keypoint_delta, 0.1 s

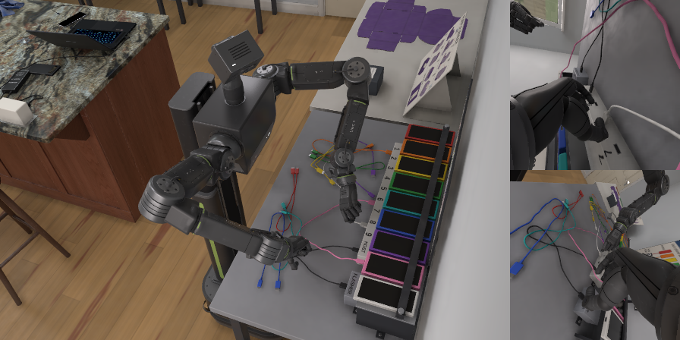R -5 1209 812, 31 94 -13, 40 -1 92, 16, tips 14 19 91, 14 59 92, 6 37 62, -8 34 55, -18 33 50. L 191 1316 1039, 50 83 -25, 44 0 90, 17, tips 14 -18 91, 14 -60 92, 5 -36 62, -9 -34 56, -18 -33 49. Base. Camera 1370, -8 71 70, 99 11 0

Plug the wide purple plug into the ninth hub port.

R500500500499500496502500504t500500500i500500500m500500500l500500500 L517446549490499473483499487t500498499i500500500m500500500r500500500l500501501 B500500500
